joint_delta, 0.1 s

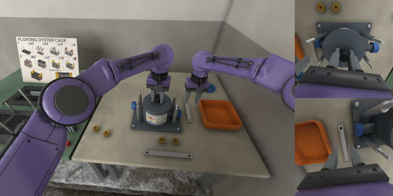R joints 127 16 29 67 -10 -82 46, 622 -217 97, 1 1 -100, 5 100 1, 40. L joints 119 -11 48 45 -6 -99 57, 587 -41 135, 0 0 -100, 25 97 0, 29. Torso joints 614. Base. Camera 134 1 556, 74 1 -68, 1 -100 0

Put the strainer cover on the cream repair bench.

R544475526467560399504500 L527503511477536442515490 B500500500
